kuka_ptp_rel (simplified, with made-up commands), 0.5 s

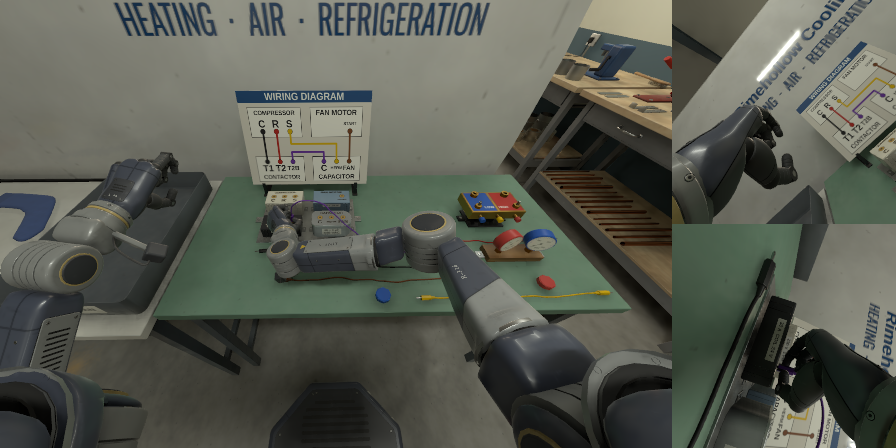R joints -9 71 -102 67 -3 -66 30, 608 121 55, 81 -42 -41, 48 87 6, 0, tips 17 36 106, 18 57 108, 6 45 63, -10 42 57, -22 41 52. L joints 95 49 -70 121 56 -33 -9, 511 334 273, 82 1 -58, -56 24 -79, 17, tips 17 -25 107, 17 -69 108, 6 -43 74, -10 -40 66, -21 -39 60. Torso joints 531. Base. Camera 110 0 571, 67 -2 -74, -2 -100 0

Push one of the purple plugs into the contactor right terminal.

R: PTP_REL {A1 -0.32, A2 -0.97, A3 -0.09, A4 -1.25, A5 -1.19, A6 0.61, A7 1.13}
R: GRIP(0.2)
L: PTP_REL {A1 -0.28, A2 0.10, A3 0.06, A4 -0.33, A5 -0.02, A6 0.07, A7 0.01}
